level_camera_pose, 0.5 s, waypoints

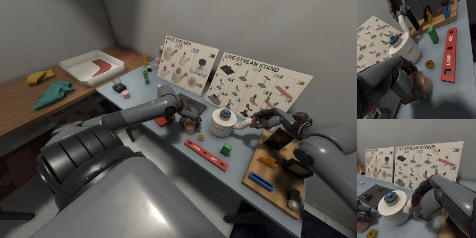R 317 395 322, -60 73 34, 50 0 87, 26, tips 17 23 123, 25 65 125, 6 66 125, -14 61 121. L 57 513 386, 0 100 1, -100 0 -9, 51, tips 17 -12 124, 27 -81 125, 6 -79 125, -14 -42 56. Base. Head 42 50. Camera 1357, 0 76 65, 100 0 0
R579599330440573534550500587026t500500500i500500500m500500500r500500500 L514628347500600501400500491051t500500500i500500500m500500500r500500500 B500500500 E500500

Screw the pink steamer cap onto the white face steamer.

R579599330440573534550500587011t503516497i499486496m499495498 L523603347501600501410501457036t503469494i499516498m500516496 E499499
